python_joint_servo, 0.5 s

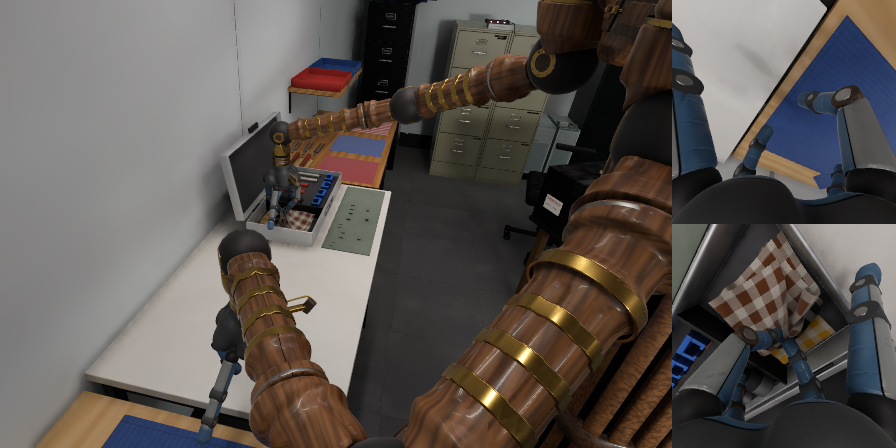R joints 50 64 -92 52 70 -73 6, 771 -521 896, 0 0 -100, 100 0 0, 0, tips 0 -13 179, 123 0 175, 3 7 179, -116 0 177. L joints 57 63 -104 111 60 -88 47, 583 224 975, 0 1 -100, -98 19 1, 59, tips 0 40 179, 144 0 160, 0 -39 179, -146 0 158. Torso joints 534. Base. Camera 363 699 1640, 14 -84 -53, -98 -20 6
right.servo_j([0.865, 1.121, -1.603, 0.908, 1.221, -1.270, 0.108])
right.gripper.move(0.000)
right.move_thumb(0.000, -0.013, 0.179)
right.move_index(0.123, 0.000, 0.175)
right.move_middle(0.003, 0.007, 0.179)
right.move_ring(-0.116, 0.000, 0.177)
left.servo_j([1.000, 1.102, -1.819, 1.930, 1.044, -1.529, 0.813])
left.gripper.move(0.059)
left.move_thumb(0.000, 0.040, 0.179)
left.move_index(0.144, 0.000, 0.160)
left.move_middle(0.000, -0.039, 0.179)
left.move_ring(-0.146, 0.000, 0.158)
torso.move(0.534)
base.move(0.000, 0.000, 0.000)

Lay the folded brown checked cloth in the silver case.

right.gripper.move(0.025)
right.move_thumb(0.000, -0.022, 0.179)
right.move_index(0.146, 0.000, 0.158)
right.move_middle(0.000, 0.021, 0.179)
right.move_ring(-0.146, 0.000, 0.158)
left.move_thumb(0.000, 0.039, 0.179)
left.move_index(0.147, 0.000, 0.157)
